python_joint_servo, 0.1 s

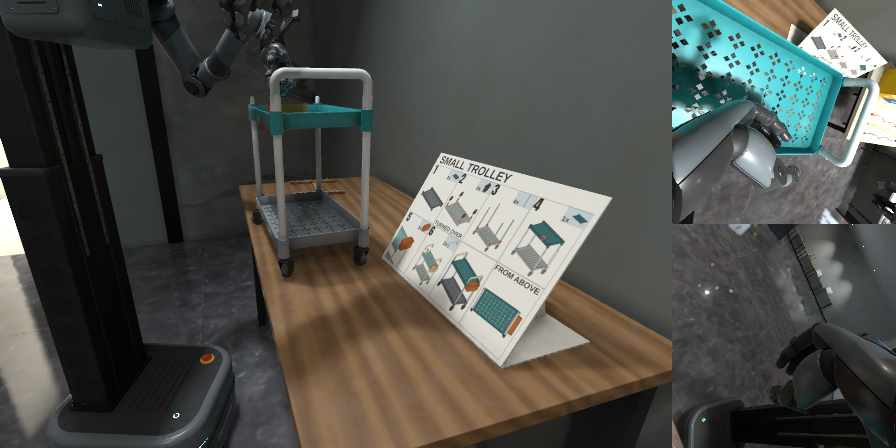R joints 113 54 -120 91 133 -108 167, 487 -260 493, -31 14 -94, -66 -74 11, 25, tips 17 26 123, 25 68 124, 6 68 124, -13 41 67. L joints 5 37 -18 134 66 -76 122, 458 41 449, -5 -99 -14, -39 -11 91, 36, tips 17 -21 123, 26 -73 124, 6 -73 124, -13 -41 67. Torso joints 853. Base. Camera 643 -893 413, -4 94 -35, 100 5 0
right.servo_j([1.966, 0.948, -2.101, 1.595, 2.315, -1.878, 2.922])
right.gripper.move(0.025)
right.move_thumb(0.017, 0.026, 0.123)
right.move_index(0.025, 0.068, 0.124)
right.move_middle(0.006, 0.068, 0.124)
right.move_ring(-0.013, 0.041, 0.067)
left.servo_j([0.095, 0.644, -0.308, 2.333, 1.157, -1.323, 2.127])
left.gripper.move(0.036)
left.move_thumb(0.017, -0.021, 0.123)
left.move_index(0.026, -0.073, 0.124)
left.move_middle(0.006, -0.073, 0.124)
left.move_ring(-0.013, -0.041, 0.067)
torso.move(0.853)
base.move(0.000, 0.000, 0.000)

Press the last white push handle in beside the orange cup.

right.servo_j([1.967, 0.948, -2.101, 1.596, 2.315, -1.878, 2.923])
right.move_thumb(0.017, 0.027, 0.123)
right.move_index(0.025, 0.067, 0.124)
left.servo_j([0.036, 0.742, -0.130, 2.341, 1.355, -1.372, 1.866])
left.gripper.move(0.035)
left.move_thumb(0.017, -0.020, 0.123)
left.move_index(0.026, -0.072, 0.124)
